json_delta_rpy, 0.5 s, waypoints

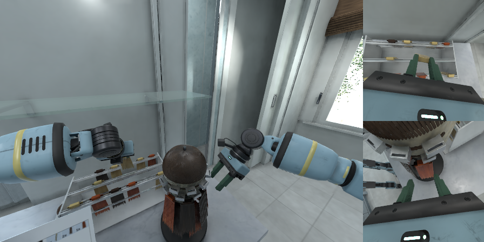R 562 -165 219, -6 59 -80, 100 10 0, 52. L 666 210 277, 68 15 -72, 22 -98 0, 27. Base. Camera 213 -7 595, 94 -7 -34, -7 -100 0

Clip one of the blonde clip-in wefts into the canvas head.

{"right": {"position": {"x": -40.0, "y": 10.3, "z": 103.4}, "rotation": {"roll": -1.8, "pitch": -0.1, "yaw": 7.6}, "grip": 0.50}, "left": {"position": {"x": -97.0, "y": -27.5, "z": 62.5}, "rotation": {"roll": -0.4, "pitch": 1.3, "yaw": -19.6}, "grip": 0.13}, "base": {"forward": 0.0, "left": 0.1, "turn_left": 0.0}}
